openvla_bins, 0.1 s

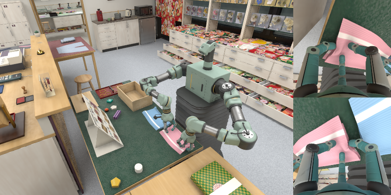R 168 243 1362, 14 91 38, 52 -40 76, 37, tips 0 -26 147, 24 14 146, -23 13 147. L 261 329 1223, -6 73 68, -100 -5 -4, 37, tips 0 26 147, 23 -14 146, -23 -13 147. Base. Camera 972, -4 -84 -55

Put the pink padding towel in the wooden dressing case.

129 128 127 123 129 126 52 128 129 128 126 127 128 130 127 128 128 128 129 132 126 130 53 128 127 128 128 129 128 130 129 128 128 128 128
